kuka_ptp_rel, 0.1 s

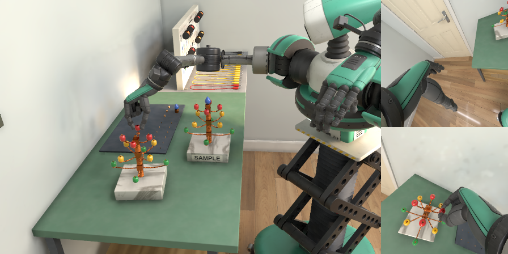R joints 99 46 -74 87 -126 85 -99, 664 -245 1028, 17 20 -97, 78 -63 0, 4, tips 15 34 124, 16 61 125, 7 45 63, -10 43 56, -22 42 51. L joints 104 69 -41 121 89 -111 47, 401 269 1187, 0 0 -100, -100 0 0, 96, tips 15 12 123, 21 -106 124, 4 -106 125, -13 -107 122, -28 -104 102. Torso joints 204. Base. Camera 995 698 1537, -43 -77 -47, -86 51 -6

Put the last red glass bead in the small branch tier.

R: PTP_REL {A1 -0.21, A2 -0.06, A3 -0.11, A4 -0.07, A5 -0.16, A6 -0.24, A7 0.12}
R: GRIP(0.0)
